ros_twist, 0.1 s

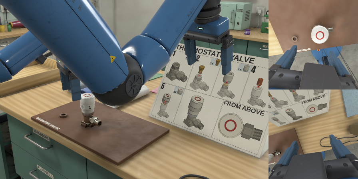R 636 -185 293, 28 2 -96, 1 -100 -2, 94. L 461 214 145, 5 0 -100, -24 -97 -1, 94. Camera -15 -596 503, 64 68 -36, 73 -68 1

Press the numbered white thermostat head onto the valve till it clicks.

right_twist: {linear: {x: 0.000, y: -0.001, z: 0.000}, angular: {x: 0.00, y: 0.00, z: 0.00}}
right_gripper: {position: 0.094}
left_twist: {linear: {x: -0.184, y: 0.080, z: 0.001}, angular: {x: 0.02, y: -0.11, z: 0.00}}
left_gripper: {position: 0.094}
